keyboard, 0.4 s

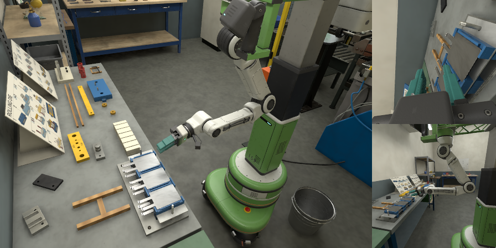R -68 708 756, -79 25 -55, -4 89 46, 33. Base. Camera 841, 3 61 79, 100 -5 0

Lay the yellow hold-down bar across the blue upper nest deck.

> a61 r13 s8 i32 q16 l1
